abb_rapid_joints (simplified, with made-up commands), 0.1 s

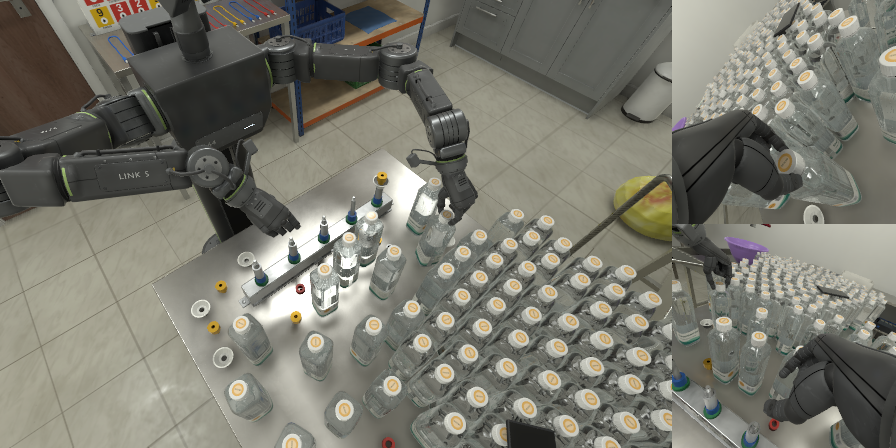R joints 125 46 -115 127 76 -46 91, 464 -49 250, -6 41 -91, 99 15 0, 18, tips 12 18 105, 13 61 105, 6 36 62, -8 34 55, -18 33 50. L joints 94 48 -88 80 77 -62 26, 656 257 209, 0 0 -100, -98 18 0, 14, tips 12 -21 104, 13 -56 106, 5 -38 53, -8 -35 48, -18 -35 43. Torso joints 692. Base. Camera 831 -242 823, -43 38 -82, 64 77 3
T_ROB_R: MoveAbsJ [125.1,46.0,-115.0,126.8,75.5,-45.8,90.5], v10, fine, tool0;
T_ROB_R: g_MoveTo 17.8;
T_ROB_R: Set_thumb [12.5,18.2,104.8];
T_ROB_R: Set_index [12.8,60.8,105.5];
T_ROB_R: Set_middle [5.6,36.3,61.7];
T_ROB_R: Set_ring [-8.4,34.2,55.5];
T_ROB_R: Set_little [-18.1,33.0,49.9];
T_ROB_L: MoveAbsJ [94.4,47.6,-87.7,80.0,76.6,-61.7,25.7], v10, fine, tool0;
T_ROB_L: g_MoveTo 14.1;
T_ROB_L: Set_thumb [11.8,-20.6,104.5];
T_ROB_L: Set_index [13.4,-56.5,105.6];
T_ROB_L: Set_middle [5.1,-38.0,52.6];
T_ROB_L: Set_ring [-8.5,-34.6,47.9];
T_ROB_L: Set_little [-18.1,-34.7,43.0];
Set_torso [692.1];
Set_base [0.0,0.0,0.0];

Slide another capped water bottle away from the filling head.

T_ROB_R: MoveAbsJ [125.2,46.1,-115.0,126.9,75.6,-45.8,90.5], v10, fine, tool0;
T_ROB_R: g_MoveTo 18.0;
T_ROB_R: Set_thumb [12.2,17.9,104.8];
T_ROB_R: Set_index [12.8,60.1,105.5];
T_ROB_R: Set_middle [5.6,35.9,61.3];
T_ROB_R: Set_ring [-8.6,34.0,54.9];
T_ROB_R: Set_little [-17.9,33.0,49.9];
T_ROB_L: MoveAbsJ [94.4,47.7,-88.2,80.3,76.4,-61.1,25.9], v20, fine, tool0;
T_ROB_L: g_MoveTo 0.0;
T_ROB_L: Set_thumb [15.5,-52.2,91.4];
T_ROB_L: Set_index [18.8,-25.2,90.7];
T_ROB_L: Set_middle [5.1,-37.4,53.1];
T_ROB_L: Set_ring [-8.8,-34.9,47.7];
T_ROB_L: Set_little [-17.7,-34.1,43.3];
Set_base [0.0,-0.2,0.0];
